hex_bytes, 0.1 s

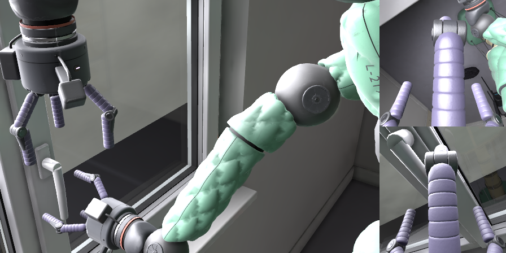R -242 536 703, -82 0 57, 57 0 82, 100. L -167 301 517, 0 100 0, 59 0 81, 102. Camera 1727, 0 47 88, 100 0 0

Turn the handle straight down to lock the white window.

7FA7EF7068018008000487FC7ED8018008007FF000
